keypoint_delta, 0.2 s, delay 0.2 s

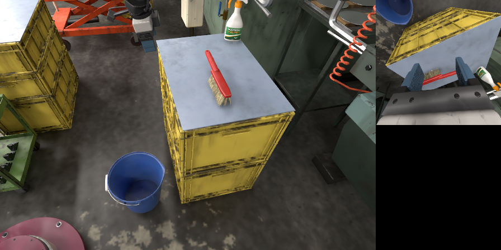R -121 387 703, 12 97 21, -9 -20 98, 70. Camera 1268, 2 77 64, 100 -2 0

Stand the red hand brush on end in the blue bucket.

R504528504525498550549458538
